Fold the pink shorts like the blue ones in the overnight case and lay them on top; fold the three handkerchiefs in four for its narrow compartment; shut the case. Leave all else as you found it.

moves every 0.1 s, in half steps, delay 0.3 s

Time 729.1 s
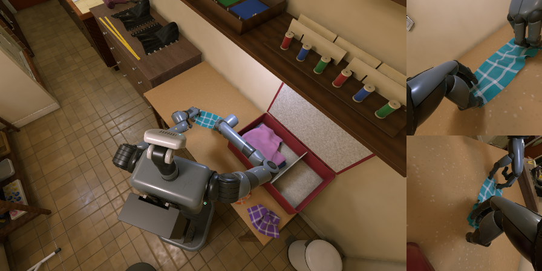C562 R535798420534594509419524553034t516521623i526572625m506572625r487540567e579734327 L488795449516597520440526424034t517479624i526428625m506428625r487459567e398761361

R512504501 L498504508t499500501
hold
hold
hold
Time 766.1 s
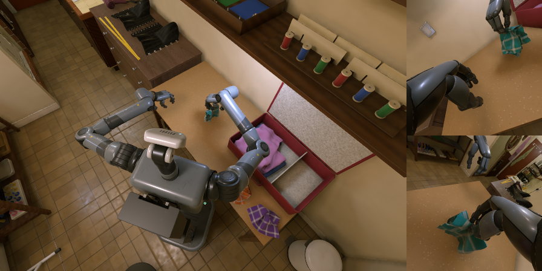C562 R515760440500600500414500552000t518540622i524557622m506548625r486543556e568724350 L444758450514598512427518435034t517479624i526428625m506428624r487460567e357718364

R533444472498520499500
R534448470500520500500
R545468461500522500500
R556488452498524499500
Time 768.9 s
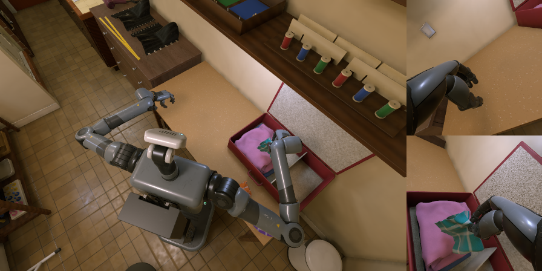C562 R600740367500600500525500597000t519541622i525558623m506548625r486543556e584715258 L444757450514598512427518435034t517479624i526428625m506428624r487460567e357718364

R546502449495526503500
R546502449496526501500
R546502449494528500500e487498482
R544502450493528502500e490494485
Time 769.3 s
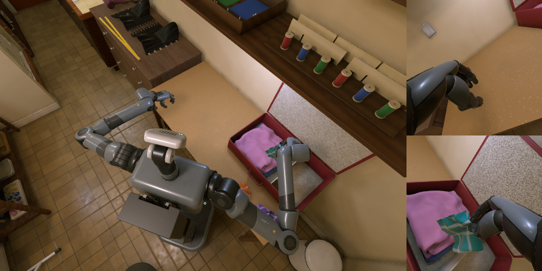C562 R610740356497600498545503589000t519542622i525558623m506548625r486543556e580718253 L444757450514598512427518435034t517479624i526428625m506428624r487460567e357718364

R544502450495526503500e489498486
R543500454495524503500i499489496
R527500470498516501500
hold
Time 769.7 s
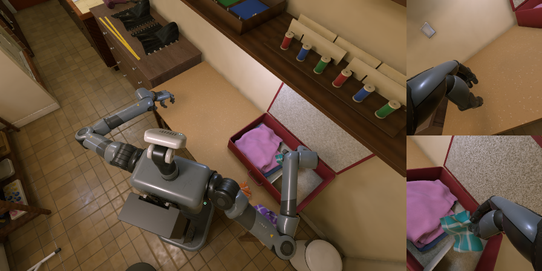C562 R620740345495600495562507578000t519542622i525558623m506548625r486543556e576719249 L444757450514598512427518435034t517479624i526428625m506428624r487460567e357718364

hold
hold
hold
hold
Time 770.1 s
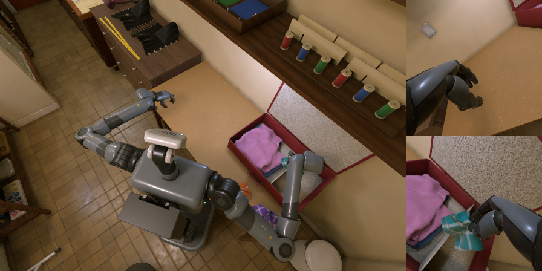C562 R625740340493600494569509572000t519542622i525558623m506548625r486543556e575719247 L444757450514598512427518435034t517479624i526428625m506428624r487460567e357718364

hold
hold
hold
hold
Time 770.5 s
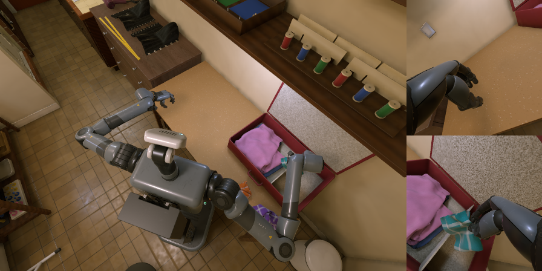C562 R625740340494600494569509572000t519542622i525558623m506548625r486543556e575719247 L444757450514598512427518435034t517479624i526428625m506428624r487460567e357718364

hold
hold
R506506479500504500500
R512510458498508499500
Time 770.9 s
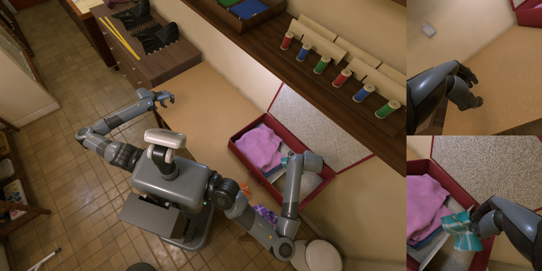C562 R625740340494600494569509572000t519542622i525558623m506548625r486543556e575719247 L444757450514598512427518435034t517479624i526428625m506428624r487460567e357718364

R513512450498510499500
R514512452500510500500
R513514454500510500500
R513514454500510500500
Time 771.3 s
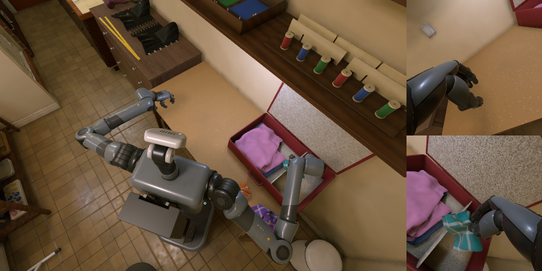C562 R627742334494600493572509569000t519542622i525558623m506548625r486543556e573721245 L444758450514598512427518435034t517479624i526428625m506428624r487460567e357718364

R514512452500510500500
R512516453498510499500
R501528467
R489542482
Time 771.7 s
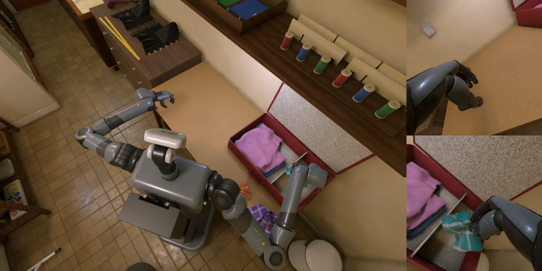C562 R630745324493600495577509563000t519542622i525558623m506548625r486543556e566724241 L444757450514598512427518435034t517479624i526428625m506428624r487460567e357718364

R484548489e470510483
R482550489e471508485
R483548487e468512487
R483548487e468512489
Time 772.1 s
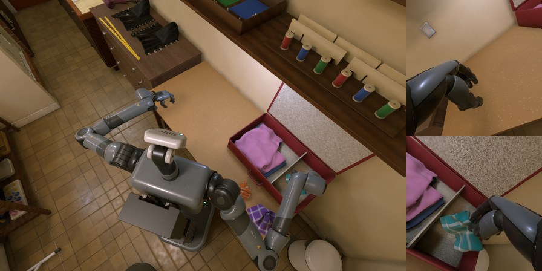C562 R629752317493600494579509561000t519542622i525558623m506548625r486543556e560726237 L444757450514598512427518435034t517479624i526428625m506428624r487460567e357718364

R482548489e470512489
R486546490e473512492
R497538497e486510498
R508530507e501508504
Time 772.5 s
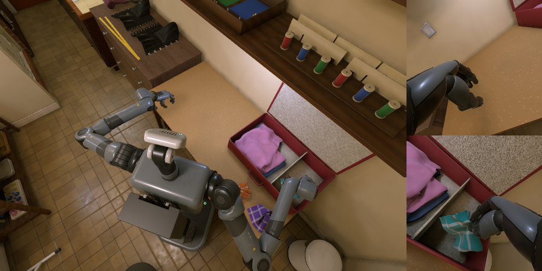C562 R625763314493600494579509561000t519542622i525558623m506548625r486543556e553728234 L444757450514598512427518435034t517479624i526428625m506428624r487460567e357718364

R514526510
R514524510
R514522510
R514522510
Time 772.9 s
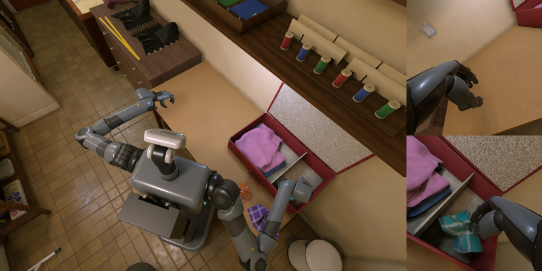C562 R625771314493600494579509561000t519542622i525558623m506548625r486543556e551731234 L444757450514598512427518435034t517479624i526428625m506428624r487460567e357718364

R518518511
R519516514499500502500
R518514516497500503500
R519516514496500505500
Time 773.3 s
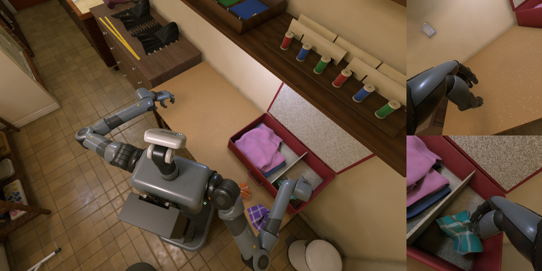C562 R629776316493600494579509561000t519542622i525558623m506548625r486543556e553732236 L444757450514598512427518435034t517479624i526428625m506428624r487460567e357718364

R520514516496500505500
R520512516497500503500
R518514516497500503500
R519514514497500503500
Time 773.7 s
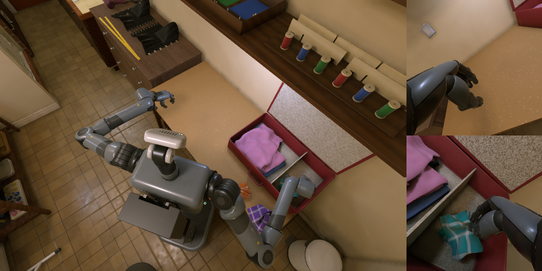C562 R633779320490599492579513560000t519542622i525558623m506548625r486543556e559733240 L444757450514598512427518435034t517479624i526428625m506428624r487460567e357718364

R519514514497500503500
R519514514497500503500
R520514516497500503500
R521514514497502503500
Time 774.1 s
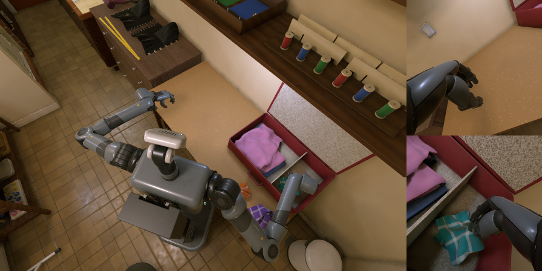C562 R637782323487599489578517560000t519542622i525558623m506548625r486543556e564733245 L444757450514598512427518435034t517479624i526428625m506428624r487460567e357718364

R521514514497500503500
R518514516499500504500
R518514516499500504500
R519514514497500503500
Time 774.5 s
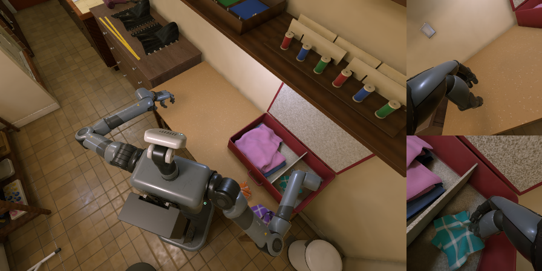C562 R641786326484598487578521559000t519542622i525558623m506548625r486543556e569734250 L444757450514598512427518435034t517479624i526428625m506428624r487460567e357718364

R519512514497500503500
R518508516497500503500
R518508516497500503500
R519508514497500503500
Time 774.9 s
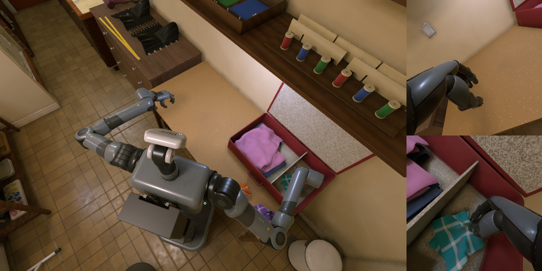C562 R645789329481597485577525559000t519542622i525558623m506548625r486543556e574734256 L444757450514598512427518435034t517479624i526428625m506428624r487460567e357718364

R519510514
R519510514498500501500
R517510513497500503500
R516508515497500503500
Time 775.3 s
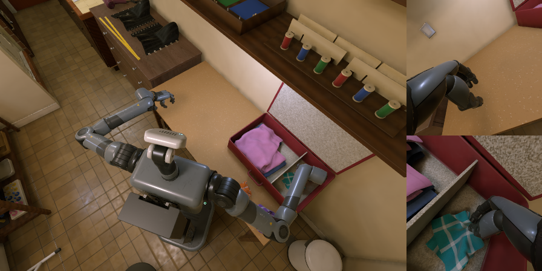C562 R650791332478596482576528558000t519542622i525558623m506548625r486543556e578733262 L444757450514598512427518435034t517479624i526428625m506428624r487460567e357718364

R518508516497500503500
R519510514499500504500
R519510514499500504500
R517508513498500501500
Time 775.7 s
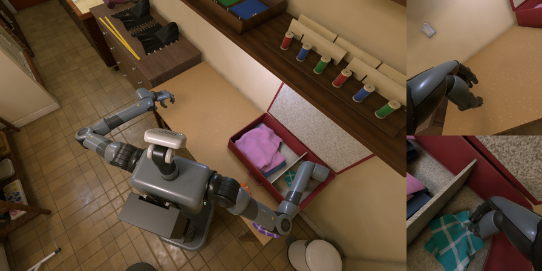C562 R653793336476595480575531558000t519542622i525558623m506548625r486543556e581733268 L444757450514598512427518435034t517479624i526428625m506428624r487460567e357718364

R510504509
R503500503500500500500
hold
hold
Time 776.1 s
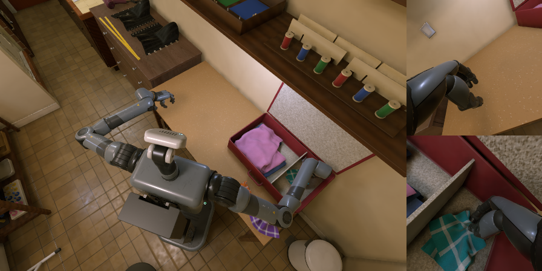C562 R657795339473594479575534557000t519542622i525558623m506548625r486543556e584733276 L444757450514598512427518435034t517479624i526428625m506428624r487460567e357718364

R500502500m500484489
R502506501t501517492i500494498m500493494r500499502
R502506501t499496499i501505500m500511499r500499505
R502504501t498481502i501513502m500521500r500497507
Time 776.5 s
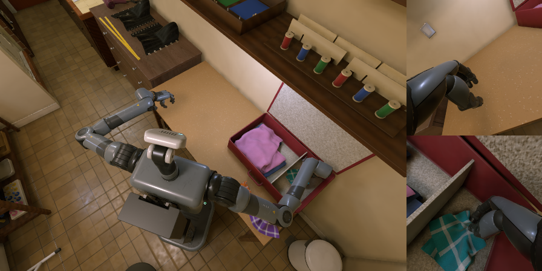C562 R657795339473594479575534557000t519542622i525558623m506548625r486543556e584733276 L444757450514598512427518435034t517479624i526428625m506428624r487460567e357718364

R502502501t497476502i501513501m500519500r500498507
Rm500516501r500499505
R501500502t499493500i500503500m500507500r500500503
Rm500502500
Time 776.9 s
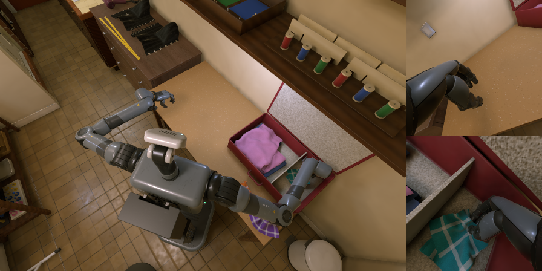C562 R658796339473594479575534557015t518533623i525567624m506563624r487540562e584733277 L444757450514598512427518435034t517479624i526428625m506428624r487460567e357718364

hold
R502502501
Ri500502500
R502500501
R501498502
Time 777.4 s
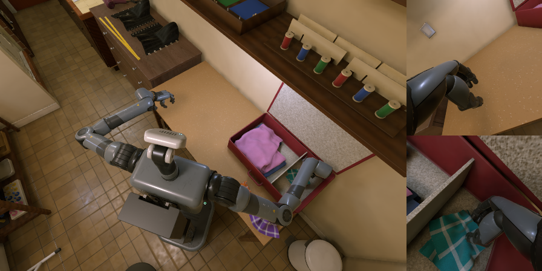C562 R658796339473594479575534557034t517521623i526571624m506572624r487540566e585733278 L444757450514598512427518435034t517479624i526428625m506428624r487460567e357718364

R501496502i500502501
R502496501
R502494501i500499500
R504494501
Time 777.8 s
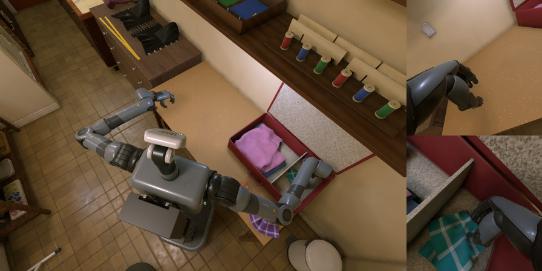C562 R658796339473594479575534557035t517521623i526572624m506572624r487540566e585733278 L444757450514598512427518435034t517479624i526428625m506428624r487460567e357718364

R502492501
R498480499503500497500
R494466498506500493500e497488468
R492460498507500492500
